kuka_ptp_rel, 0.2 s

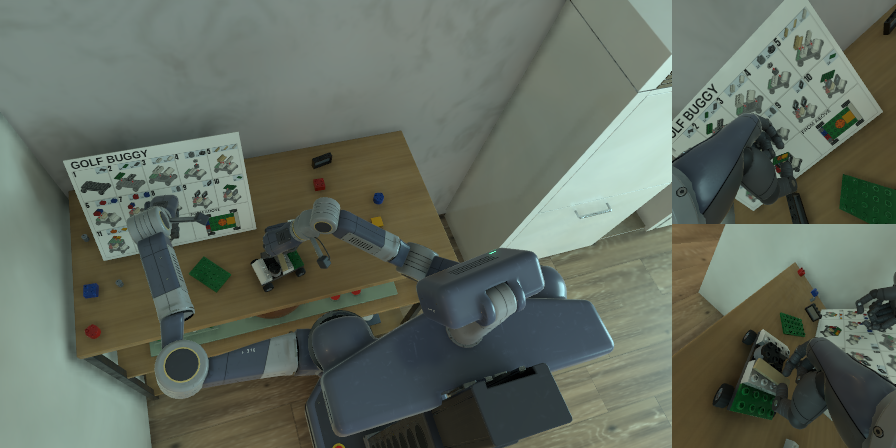R joints -34 57 -27 66 34 -81 -32, 426 260 56, 21 -2 -98, -3 100 -2, 4, tips 18 33 107, 18 59 108, 7 45 62, -10 42 56, -22 42 51. L joints 80 100 -89 72 110 -58 -17, 523 501 152, 0 0 -100, -99 12 0, 11, tips 17 -29 107, 18 -65 108, 6 -43 74, -10 -40 66, -22 -39 59. Torso joints 430. Base. Camera -117 363 1268, 43 -20 -88, -28 -96 9

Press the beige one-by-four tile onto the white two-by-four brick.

R: PTP_REL {A1 0.00, A2 -0.30, A3 -0.05, A4 -0.24, A5 -0.07, A6 0.47, A7 -0.19}
R: GRIP(0.0)
L: PTP_REL {A1 -0.05, A2 -0.02, A3 -0.01, A4 -0.07, A5 0.00, A6 -0.01, A7 -0.03}
L: GRIP(10.9)
